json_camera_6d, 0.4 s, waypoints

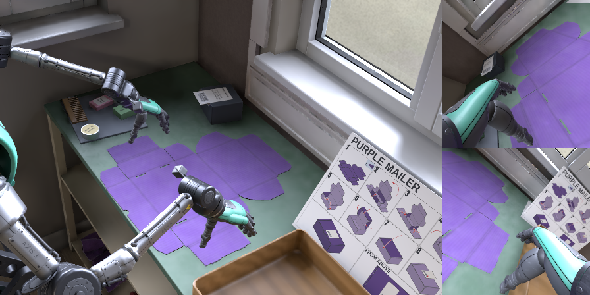R 6 212 1412, -10 80 59, 82 -27 50, 96, tips 15 -12 123, 21 106 124, 4 106 125, -13 107 122, -28 104 102. L -214 -39 1725, -9 80 59, -81 28 -51, 96, tips 15 12 123, 21 -106 124, 4 -106 125, -13 -107 122, -28 -104 102. Base. Camera 1141, 5 -78 -62
{"right": {"position": [0.006, 0.212, 1.412], "rotation": [-0.562, -0.539, 0.627, 0.821, -0.269, 0.505], "gripper": 0.096, "thumb": [0.015, -0.012, 0.123], "index": [0.021, 0.106, 0.124], "middle": [0.004, 0.106, 0.125], "ring": [-0.013, 0.107, 0.122], "little": [-0.028, 0.104, 0.102]}, "left": {"position": [-0.214, -0.039, 1.725], "rotation": [0.572, 0.527, -0.628, -0.815, 0.278, -0.509], "gripper": 0.096, "thumb": [0.015, 0.012, 0.123], "index": [0.021, -0.106, 0.124], "middle": [0.004, -0.106, 0.125], "ring": [-0.013, -0.107, 0.122], "little": [-0.028, -0.104, 0.102]}, "base": [0.000, 0.000, 0.000]}

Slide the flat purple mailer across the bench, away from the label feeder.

{"right": {"position": [0.014, 0.192, 1.507], "rotation": [-0.571, -0.538, 0.620, 0.813, -0.268, 0.517], "gripper": 0.096, "thumb": [0.015, -0.012, 0.123], "index": [0.021, 0.106, 0.124], "middle": [0.004, 0.106, 0.125], "ring": [-0.013, 0.107, 0.122], "little": [-0.028, 0.104, 0.102]}, "left": {"position": [-0.225, -0.021, 1.780], "rotation": [0.581, 0.521, -0.625, -0.809, 0.281, -0.517], "gripper": 0.096, "thumb": [0.015, 0.012, 0.123], "index": [0.021, -0.106, 0.124], "middle": [0.004, -0.106, 0.125], "ring": [-0.013, -0.107, 0.122], "little": [-0.028, -0.104, 0.102]}, "base": [0.000, 0.000, 0.000]}
